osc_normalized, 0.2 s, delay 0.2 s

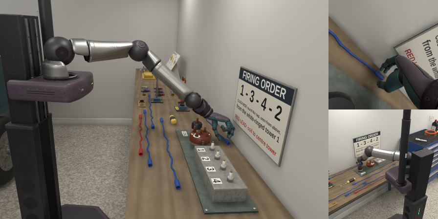R 788 118 832, 28 -24 -93, 95 19 23, 30, tips 15 24 125, 24 69 125, 6 69 125, -10 40 66, -22 39 59. Base. Camera 525 -989 1329, -3 95 -32, 100 5 5

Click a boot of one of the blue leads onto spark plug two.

[-0.021, -0.002, -0.005, -0.007, -0.014, 0.001, 0.38, 0.000, 0.000, 0.000, 0.000, 0.000, 0.000, 0.000, 0.000, 0.000, 0.000, 0.000, 0.000, 0.000, 0.000, 0.000, 0.000, 0.000, 0.000]
